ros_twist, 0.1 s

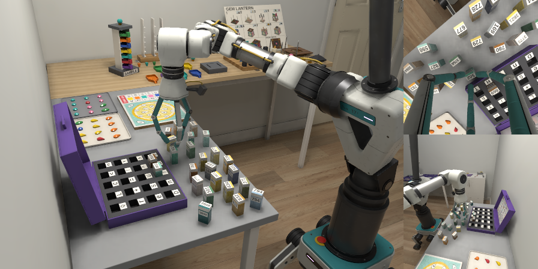R 601 -267 79, 0 0 -100, 93 36 0, 30, tips 0 -22 199, 18 11 199, -18 10 199. Base. Camera 947 534 594, -42 -76 -49, -88 47 3

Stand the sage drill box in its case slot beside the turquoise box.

twist: {linear: {x: 0.010, y: -0.002, z: -0.101}, angular: {x: 0.00, y: 0.00, z: -0.17}}
gripper: {position: 0.030}
thumb: {thumb_x: 0.000, thumb_y: 0.000, thumb_z: 0.000}
index: {index_x: 0.000, index_y: 0.000, index_z: 0.000}
middle: {middle_x: 0.000, middle_y: 0.000, middle_z: 0.000}
cmd_vel: {linear: {x: 0.000, y: 0.000}, angular: {z: 0.00}}
